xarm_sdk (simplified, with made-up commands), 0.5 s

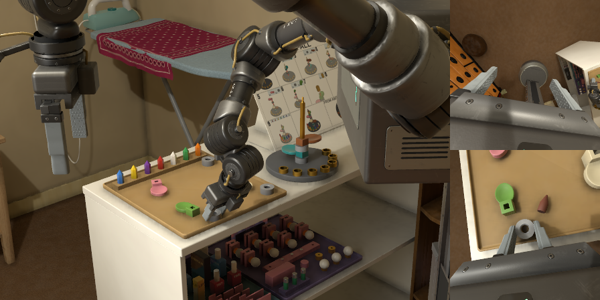R 396 -429 805, 36 -43 -83, -76 -64 0, 36. L 547 286 1301, 0 0 -100, 0 -100 0, 110. Camera 310 1188 1688, 3 -91 -40, -100 -2 -3
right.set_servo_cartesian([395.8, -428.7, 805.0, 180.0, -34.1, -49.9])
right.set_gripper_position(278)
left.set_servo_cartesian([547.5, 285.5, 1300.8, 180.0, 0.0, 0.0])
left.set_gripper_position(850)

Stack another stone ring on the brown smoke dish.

right.set_servo_cartesian([369.5, -460.8, 850.2, 180.1, -33.9, -54.1])
right.set_gripper_position(0)
left.set_servo_cartesian([547.4, 285.4, 1300.9, 180.0, 0.0, 0.1])
